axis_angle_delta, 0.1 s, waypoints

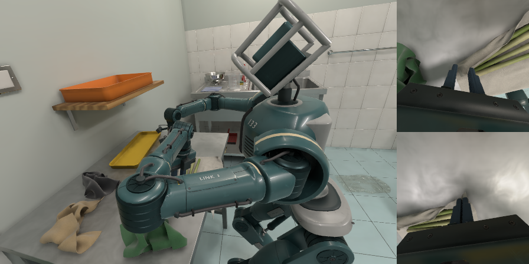R 462 -99 855, 0 1 -100, 18 -98 -1, 2. L 389 99 879, 23 1 -97, -55 -83 -14, 26. Base. Camera 121 606 1330, 28 -86 -42, -96 -26 -10

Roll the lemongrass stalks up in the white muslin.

right position: 0.0 0.0 0.0; rotation: 0.15 -0.12 0.98 0.4; gripper: 0.3
left position: -0.8 0.5 0.0; rotation: 0.27 -0.29 -0.92 12.6
base: 0.0 0.0 0.0
